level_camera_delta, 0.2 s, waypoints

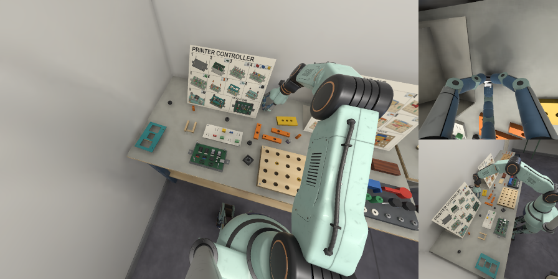R 333 645 544, -25 96 13, 65 27 -71, 11, tips 0 -14 146, 12 7 145, -12 7 146. Base. Camera 669, 0 89 45, 100 0 0

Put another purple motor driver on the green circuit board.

R500495500500500500489t500504498i496498498m507495496 B500500500
